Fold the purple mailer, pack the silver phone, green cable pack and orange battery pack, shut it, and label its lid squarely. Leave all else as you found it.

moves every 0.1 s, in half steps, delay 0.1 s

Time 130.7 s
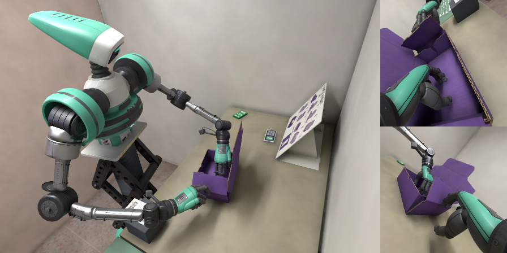C533 R495680393553577534565437542054t515513624i524581625m506582625r490540566l478539560e373649370 L517693440500600499519501598040t515481624i524426626m506426625r490460566l479461560e474638529

R517486525500474500500t500501500i501500500
R516488530500470500500t500504500i500499500m500499500
R518492534502466501500t500508500i500496500m500497500r500500498l501500499
R520496535502464501500t501518498i499492499m500492499r500500497l501500497
R520500535502460501500t502529493i499486498m499485497
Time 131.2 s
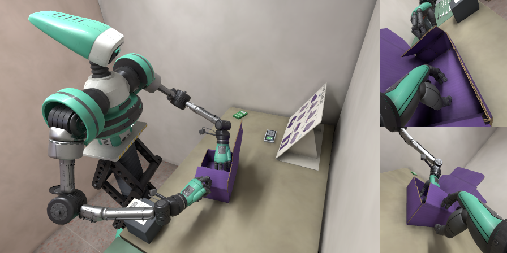C533 R498677400544577545554437556049t515516624i523578625m506581625r490540566l479539559e384650367 L517693440500600499519501598040t515481625i523426626m506426625r490460566l479461560e474638529

R516504530495460504500t502527492i499485497m499485496r500500497l501500497
R515506522488462507500t499490502i501503501m500502501r500500503l500500502
R512508515481468511500t498480505i502506502m501506503r500500502l500500502 Li501496500
R510512514474474514500t498480505i502506502m501504503 Li501496500
R509512508471484515500t499495502i501502501m500501502r500500501l500500501
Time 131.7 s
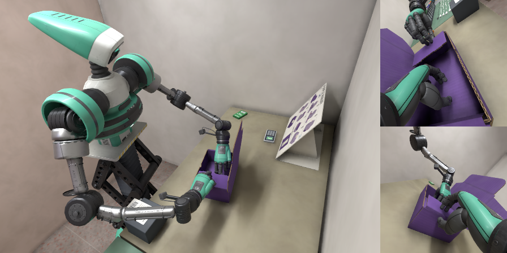C533 R500678407525582552535442574030t516527623i523572625m506572624r490540565l479539558e401648364 L517693440500600499519501598040t515481625i523426626m506426625r490460566l479461560e474638529

R505514503472494513500t501509499i500497500m500497500r499500500l500501500
R503514502472500510500t501511498r500500499l500501499
R503514502472500510500i499497499m500497499r500501498
R503510502477500509500t500505499i499497499m500497499l500500499
R504508501t500503500 Lt501502500
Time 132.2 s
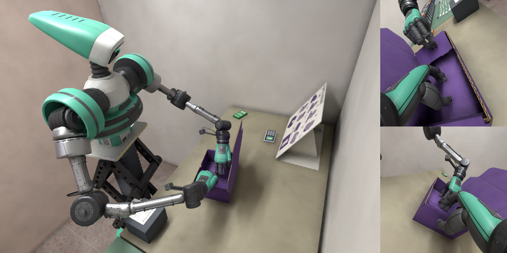C533 R501681407513594532534466587027t516529623i524571625m506571625r490540564l479540558e408644360 L517693440500600499518501598040t515480624i524425625m506426625r490460566l479461560e474638529

Ri500498500r500500499l500500499
Rm500498500
R503502499500500500500i500498500
Rt500502500i500497500m500498500
Li501497500
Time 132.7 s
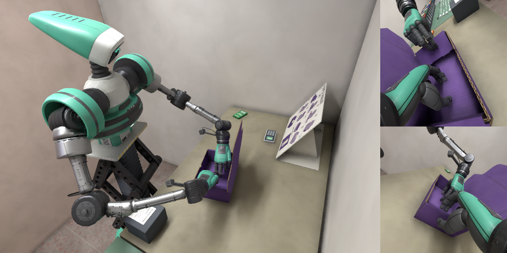C533 R501682407511596527535471589024t516531623i524570625m506570624r490541563l478540557e409643359 L517693440500600499518501598040t515481624i524426625m506426625r490460566l479461560e474638529

R503504499497500501500t500503500m500498500 Lt501502501
R503506502487500506500t500504499m500498500
R506508506477498509500i500497499 Li500498501
R506510509472498513500m500498500 Li500499501
R508510510471498512500t500504499m500498500
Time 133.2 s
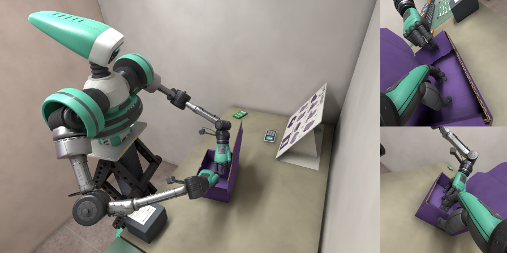C533 R501683407508598519535480591021t515532623i524568625m506568624r490541563l478540557e411642359 L517693440500600499519501598041t515481624i524425625m506426625r490460566l479461560e474638529

R507510512471498512500t500506499m500498500
R506510509475500510500t500507498i500498500r500500499l501500499
R505510503488500504500t500509498m500498500 Lt502501501
R501510498500500500500t500511497i499498500m500498499
R501510496507500497500t501512497i499497500m500497499r500500499
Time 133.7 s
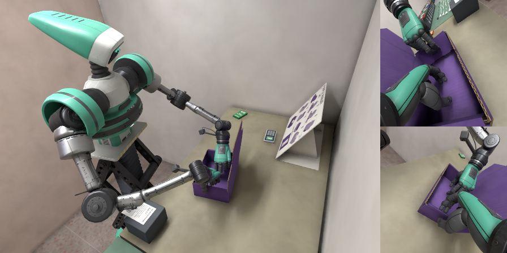C533 R501684408499600498535502593019t515532623i524565624m506566624r490541562l479540556e418640359 L517693440500600499519501598041t515481624i524425626m506426625r490460566l479461560e474638529

R501510496507500500500t501512497i499496500m500496499l500500499 Li500499500
R501510496507500500500t501512497i500495499m499495499 Lt502501500
R499510494506500499500t501512496i499493498m499493498r499501499
R499510494506500499500t501513496i499492498m499492498
R501510496506500499500t501513496i499491498m500491497r500501499
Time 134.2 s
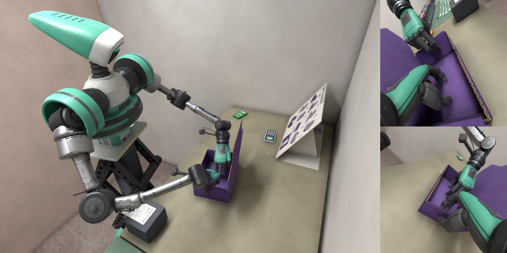C533 R501685407501600502535497593016t515536623i524566625m506567625r490541561l479540555e416640359 L517693440500600499519501598041t515481624i524425625m506426625r490460566l479461560e474638529

hold
Rt502514495i499490497m500490496r500500499l500501499 Li499500500
Li499501500
Rt502516494i499489497m499489496r500500499
hold
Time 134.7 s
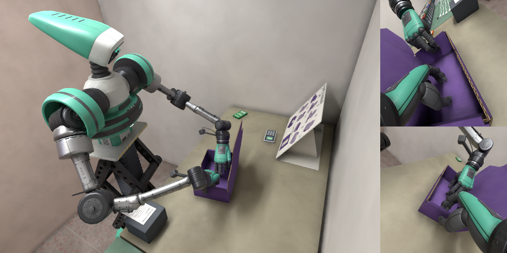C533 R501685406502600505535495593014t515537622i524566625m506566625r490541560l478541554e415641359 L517693440500600499519501598041t514481624i524425625m506426625r490460566l479461560e474638529

Rt502517493i498488496m499488495r500500499l501500499 Lt503501501
hold
Rt502519493i498487496m500487495r500501499
Rt502520492i499486496l500500499 Li500501500
Rr500501499 Lt504501500
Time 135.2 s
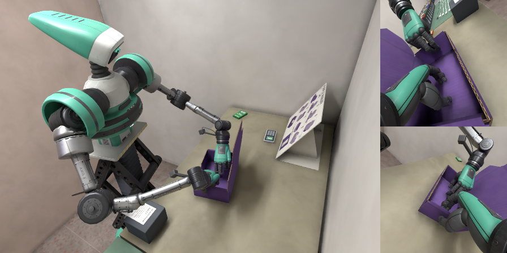C533 R501685406502600505535495593013t515538622i523566625m506566624r490542559l479541553e415641359 L517693440500600499519501598041t514481625i523425625m506426625r490460566l479461560e474638529

R501508498499500502500t501509497i499493498m500494498
Rt500497501i500501500m500501501r500499503l500499503 Li500502500
R501508498496498502500t501508498i499494498m500494498r500498507l500499506
Rt503522491i498486496m499487495r500499504l501499503 Lt504500501i500502501
R501508498499500502500t505532484i497480494m499482492r500500498l500501499
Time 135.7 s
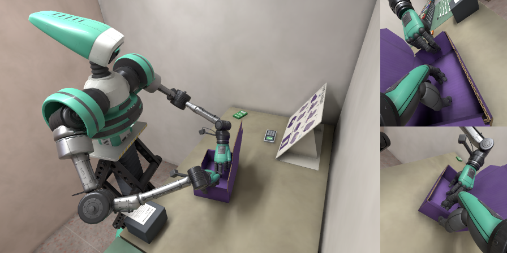C533 R501685406502600504535496593016t515536623i524567625m506567625r490541561l478540556e415641359 L517693440500600499519501598041t515481624i524425625m506426625r490460566l479461560e474638529

Rt504531484r500500497l501501498
Rr500500497l501501498
Rm499484493r500500497l500501498 Li500501500
Ri498482493 Lt504499500
Rr499501497l500500498 Li500501499
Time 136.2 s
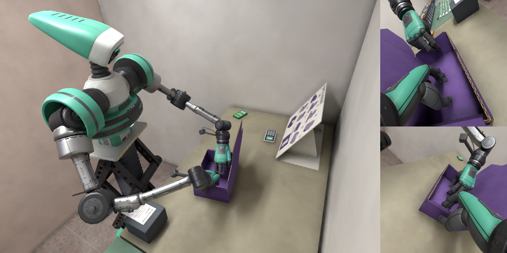C533 R500686406501600503535497593010t515539622i523564625m506565624r490541559l479541554e415641359 L517693440500600498519501598041t515482625i524426626m506426625r490460566l479461560e474638529

Rl500501498
R503506499503500499500t504526487i498484494m500485494
R501512498512500496500t503522490i499486495m500487495r500501499 Li499501500
R501520496520500492500t503519492i499488496m500489496l500500499 Li499502500
R499524497516500494500t502517493i499490497m499490496r500501499 Lt504499500
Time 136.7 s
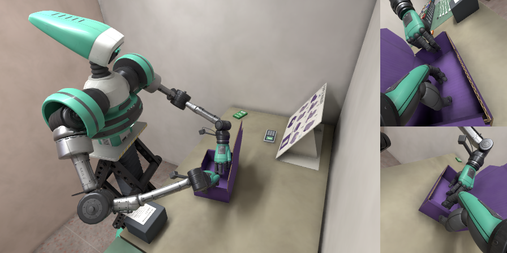C533 R500686406503600508535492593010t515539622i523564625m507564624r490542556l478542551e414641359 L517693440500600499519501598041t515481624i524425625m506426625r490460566l479461560e474638529

R500528500t502515494m499491496
R502530501498500503500t502513495i499490497
R502532501494500506500t502513496i499491498m500492497
R502532501491500506500t501512496
R502534501490500508500i499492498 Lt505499501
